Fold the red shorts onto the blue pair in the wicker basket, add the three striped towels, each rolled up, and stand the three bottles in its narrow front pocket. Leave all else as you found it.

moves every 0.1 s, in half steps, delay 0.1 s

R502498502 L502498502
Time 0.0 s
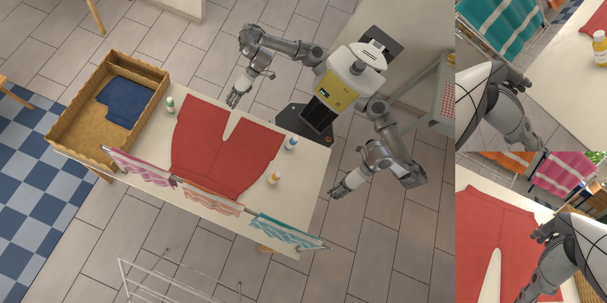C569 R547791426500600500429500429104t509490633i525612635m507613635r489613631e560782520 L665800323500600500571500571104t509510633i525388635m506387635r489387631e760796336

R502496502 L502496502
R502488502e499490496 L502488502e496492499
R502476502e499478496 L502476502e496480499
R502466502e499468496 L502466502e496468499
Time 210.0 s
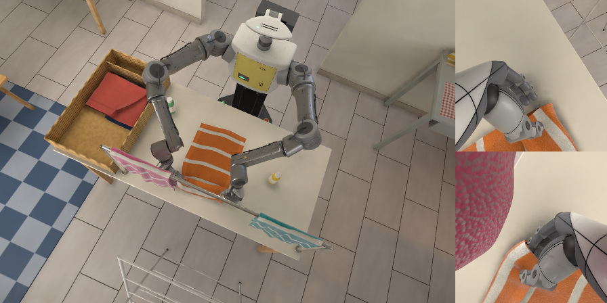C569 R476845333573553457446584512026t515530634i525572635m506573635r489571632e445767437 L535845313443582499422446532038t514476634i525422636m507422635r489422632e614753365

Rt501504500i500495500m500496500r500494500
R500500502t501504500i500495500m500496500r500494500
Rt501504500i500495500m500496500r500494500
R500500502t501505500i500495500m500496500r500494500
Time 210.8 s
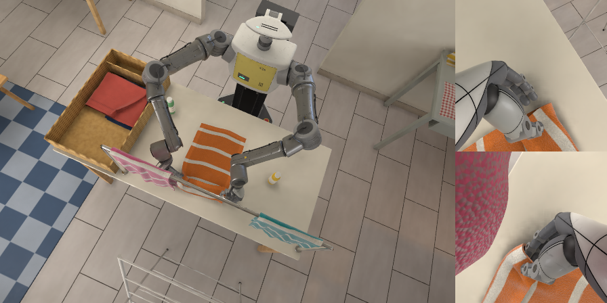C569 R476846334573553457446584512005t517540634i525560636m506562635r489555631e445767437 L535845313443582499422446532038t514476634i525422636m507422635r489422632e614753365

R502500502t501505500i500494500m500495500r500497500
Rt501506500i500493499m500495500
Rt501507499i499493498m500495500
Rt501504499m500494499
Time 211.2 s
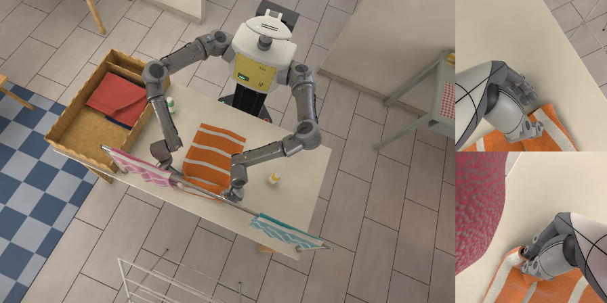C569 R476846334573553457446584512000t517541636i526557637m507559636r489552631e445767437 L535845313443582499422446532038t514476634i525422636m507422635r489422632e614753365

Ri499496499m500492499
Rt502518495i497490497m500495497
R502496502t504531488i496484494m499492495
Rt505541481i494479490m499489493
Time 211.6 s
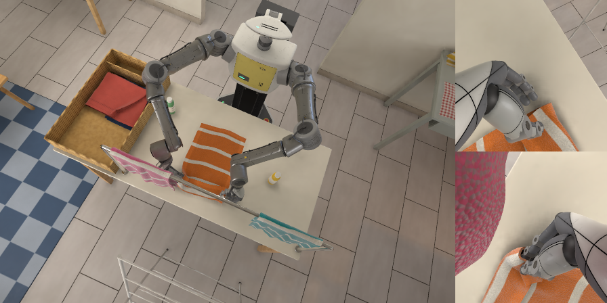C569 R476846334573553457446584512000t517541636i526556636m507557637r489552631e445767437 L535845313443582499422446532038t514476634i525422636m507422635r489422632e614753365

Rt505539481
Rt505538482i492480491
Rt505538482i493479490
Rt505538482
Rt505538482
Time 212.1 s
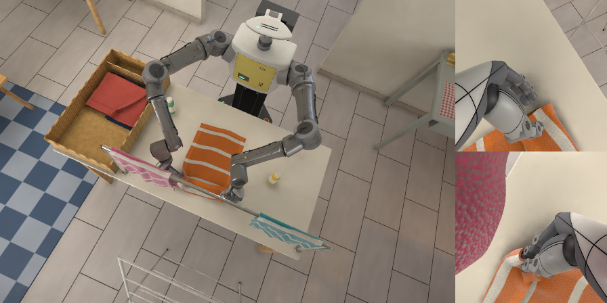C569 R476846334573553457446584512000t517544636i526556636m508558637r489552631e445767437 L535845313443582499422446532038t514476634i525422636m507422635r489422632e614753365

R502494502496500501500t505537482 L504498503501502504500
R500490502490498501500t505537482 L506498501503504510500
R499484504486496502500t505537482 L508498499506508517500
R497478504481494503500t505537482e488494516 L510498497509510520500
R497476504477492503500t505537482e487490518 L510498497509510523500
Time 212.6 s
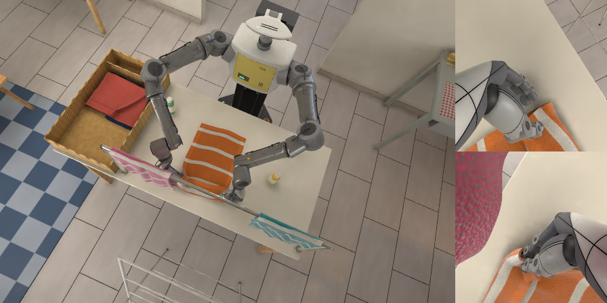C569 R475844334573550455445584504000t517544636i526556636m508558637r489552631e442765441 L536845313436576505429438533038t514476634i525422636m507422635r489422632e621755364

R497478504477494503500t505537482e485496520 L510498497509510523500
R499476504477494503500t505537482e485498520 L510496497511510524500
R497478504477494503500t505537482 L510498497511512524500
R498478502477494503500t505537482 L510500497509512523500
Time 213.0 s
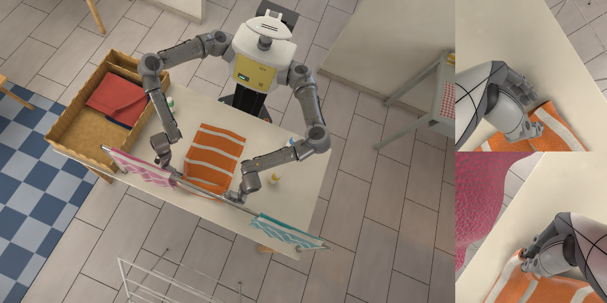C569 R475839334575544451443581487000t517544636i526556636m508557637r489552631e439763446 L537844313424563515444424533038t514476634i525422636m507422635r489422632e630761363

R497478504477494503500t505537482 L510500499509510523500
R499482504481494503500t505537482 L508498499509508521500
R499484504486496502500t505537482 L506498499506506515500e510526497
R499492504492498501500t505537482 L506498499503504508500
